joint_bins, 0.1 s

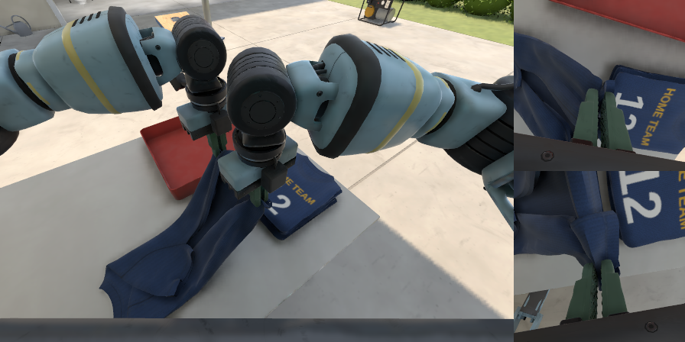R joints 117 15 -81 109 93 -99 58, 395 -2 209, 1 -1 -100, 61 -80 1, 7. L joints 122 24 -88 92 95 -93 -75, 519 87 209, 0 -1 -100, 61 -79 1, 6. Torso joints 409. Base. Head 0 50. Camera 188 2 531, 64 0 -77, 0 -100 0

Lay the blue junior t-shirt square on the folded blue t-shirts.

128 128 128 128 128 128 128 13 128 128 128 129 128 128 128 10 128 135 117 128 128 128
